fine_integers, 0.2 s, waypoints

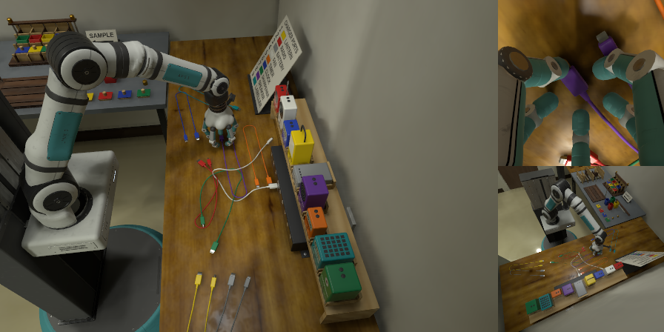R 526 283 19, 3 0 -100, 4 -100 0, 45, tips 0 -31 147, 29 -9 147, 18 25 147, -18 24 147, -29 -10 147. Base. Camera 513 -564 906, 8 62 -78, 99 -12 1
52579,28349,1869,-31401,-691,-407,4526,0,-3127,14657,2885,-920,14657,1762,2462,14663,-1794,2446,14678,-2924,-959,14660,0,0,0

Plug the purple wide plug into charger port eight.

52541,28339,1362,-31406,-694,-407,4579,0,-3136,14663,2977,-1002,14704,1785,2515,14680,-1836,2492,14696,-2980,-985,14677,1,-16,-1
